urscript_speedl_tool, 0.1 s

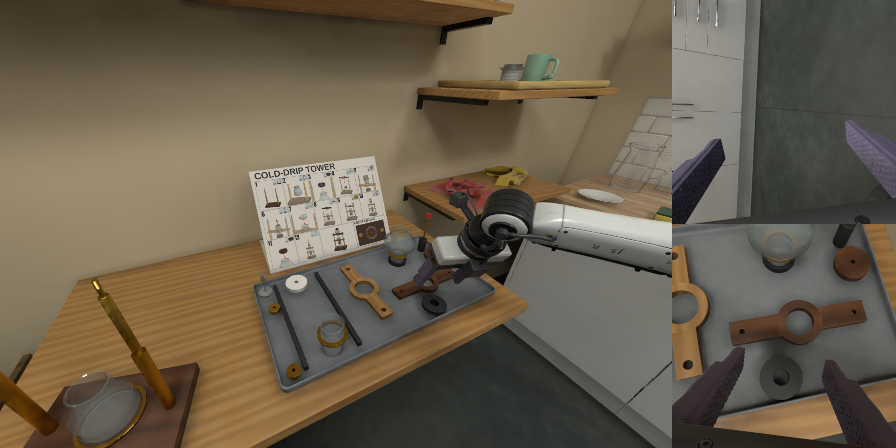R 237 406 452, -6 89 45, 99 0 12, 82. L 186 779 -434, 85 50 17, -41 82 -40, 128. Base. Head -24 30. Camera 1381, 0 50 87, 100 0 0

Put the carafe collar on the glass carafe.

speedl(in_tool([-0.061, 0.010, 0.091, 0.00, 0.00, 0.00]), a=5) # right
rq_move(91) # right
speedl(in_tool([0.000, 0.000, 0.000, 0.00, 0.00, 0.00]), a=5) # left
rq_move(0) # left
set_base([0.000, 0.000, 0.00])
set_head([0.00, 0.00])
